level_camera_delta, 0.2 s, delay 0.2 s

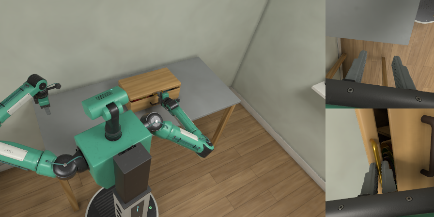R 110 1330 1322, -46 31 83, 15 95 -27, 8. L -540 1112 915, 1 100 1, 42 0 -91, 44. Base. Camera 2293, 8 75 66, 99 -11 0

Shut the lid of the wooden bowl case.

R501509501501500501498 L500500500 B500500500
